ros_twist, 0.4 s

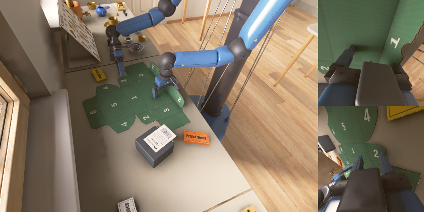R 580 -185 49, 13 61 -78, -5 -79 -62, 50. L 432 33 16, -1 -6 -100, -100 4 1, 94. Base. Camera 829 586 710, -36 -53 -76, -86 51 5

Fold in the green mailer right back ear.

right_twist: {linear: {x: 0.000, y: -0.010, z: -0.004}, angular: {x: -1.08, y: 0.21, z: 0.11}}
right_gripper: {position: 0.050}
left_twist: {linear: {x: -0.001, y: 0.000, z: -0.005}, angular: {x: 0.00, y: 0.00, z: 0.00}}
left_gripper: {position: 0.094}
cmd_vel: {linear: {x: 0.000, y: 0.000}, angular: {z: 0.000}}
